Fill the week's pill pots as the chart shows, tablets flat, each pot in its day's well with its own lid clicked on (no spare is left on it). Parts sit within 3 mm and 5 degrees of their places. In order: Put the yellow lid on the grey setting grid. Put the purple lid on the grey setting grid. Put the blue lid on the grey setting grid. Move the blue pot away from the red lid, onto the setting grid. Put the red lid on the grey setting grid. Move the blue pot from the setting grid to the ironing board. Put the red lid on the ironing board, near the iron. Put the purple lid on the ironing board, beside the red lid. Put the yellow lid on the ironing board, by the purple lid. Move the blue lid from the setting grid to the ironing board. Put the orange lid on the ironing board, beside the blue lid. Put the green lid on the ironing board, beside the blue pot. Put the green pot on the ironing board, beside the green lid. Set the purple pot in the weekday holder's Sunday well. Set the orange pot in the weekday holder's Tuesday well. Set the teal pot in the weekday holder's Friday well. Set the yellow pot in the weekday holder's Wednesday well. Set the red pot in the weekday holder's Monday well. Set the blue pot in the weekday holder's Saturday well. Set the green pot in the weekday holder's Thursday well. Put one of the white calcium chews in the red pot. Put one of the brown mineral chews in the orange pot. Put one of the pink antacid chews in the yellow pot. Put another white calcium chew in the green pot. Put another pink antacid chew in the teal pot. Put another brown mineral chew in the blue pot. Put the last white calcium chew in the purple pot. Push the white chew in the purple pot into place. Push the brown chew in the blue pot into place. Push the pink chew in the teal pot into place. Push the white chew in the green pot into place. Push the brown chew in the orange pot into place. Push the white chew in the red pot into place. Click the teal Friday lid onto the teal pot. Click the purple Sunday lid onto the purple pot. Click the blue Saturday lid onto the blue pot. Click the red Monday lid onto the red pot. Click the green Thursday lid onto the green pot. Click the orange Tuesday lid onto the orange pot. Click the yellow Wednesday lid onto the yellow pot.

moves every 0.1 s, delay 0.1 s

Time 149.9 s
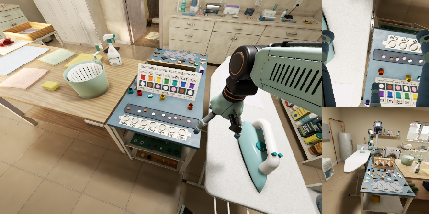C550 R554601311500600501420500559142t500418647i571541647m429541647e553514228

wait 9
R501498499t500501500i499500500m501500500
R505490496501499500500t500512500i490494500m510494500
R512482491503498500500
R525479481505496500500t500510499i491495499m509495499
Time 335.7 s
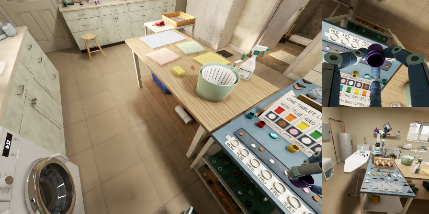C550 R594589264500600500461500592030t500477646i520512646m481512646e543507196

B534481429
B532482432
B530484437
Ri479489489m519490491 B526486445
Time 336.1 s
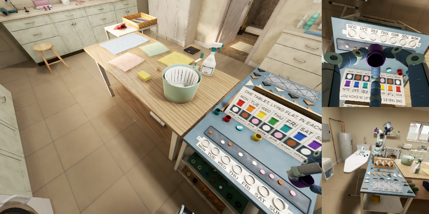C550 R594589264500600500461500592030t500477646i520512646m481512646e543507196

B521489455
B515492467
B508496483
hold
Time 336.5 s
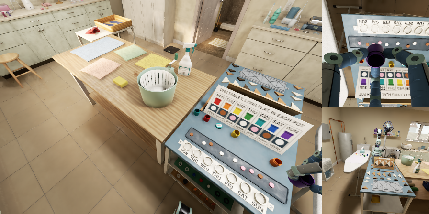C550 R594589264500600500461500592030t500478646i519513646m480512646e543507196

hold
hold
hold
hold
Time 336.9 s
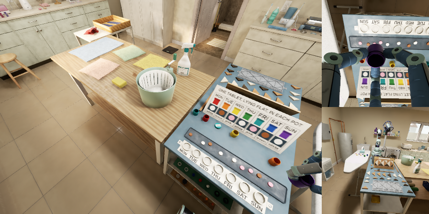C550 R594589264500600500461500592030t500478646i519513646m480512646e543507196

R501492500t500514494i481488489m520491490
R503488499
R510503496
R516524494500501500500
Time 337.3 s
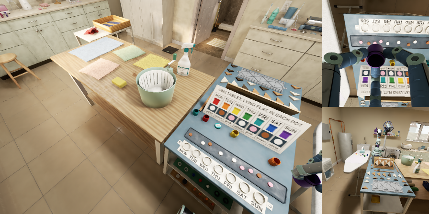C550 R596587263500600500461500592030t500478646i519513646m480512646e543507197

R520541493
R520552492500501500500t500516492i478486487m524489487
R516556493t500519491i476485485m526488485
R513557494500501499500t500521490i473483483m528486483
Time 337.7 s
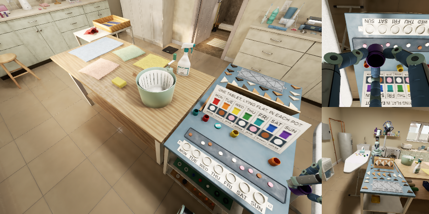C550 R604609260499600500462500593029t500478646i519512646m480512646e549508206

R510558496i473483482m529486483
R508560497
R505559497m528486483
R503556498
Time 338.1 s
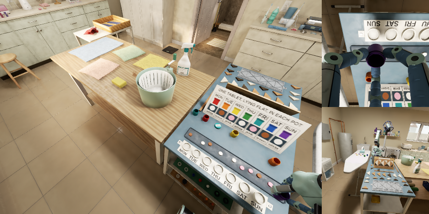C550 R608635258499600499463500593029t500478646i519512646m481512646e562512218

R501545499
R500532499t500520490i473484483
R500517499
hold
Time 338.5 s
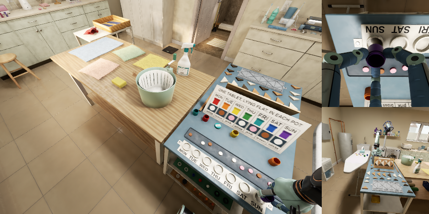C550 R608649258500600499463501593029t500478646i519512646m481512646e570516225

Rt500517492i476486486m525488487
Rt500513494i480489489m520491490
R500501500
R501508500
R501514499t500514494i480488489m521491489
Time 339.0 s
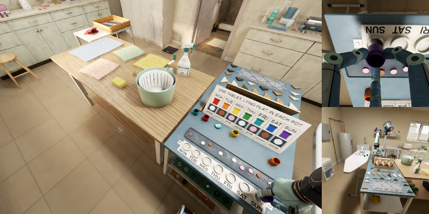C550 R608650258500600500463500593030t500478646i519512646m480512646e571517226

R500516499
R500515499
R500512499
R500507500t500511495i484491492m516493492
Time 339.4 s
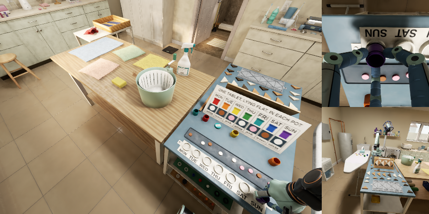C550 R608657258500600500463500593030t500478646i519512646m480512646e575520230

R500503500t500504499i494497498m506497498
Rt500499500i501500500m499500500
Rt500497500i503501500m498501500
Rt500495500i504502500m496503500
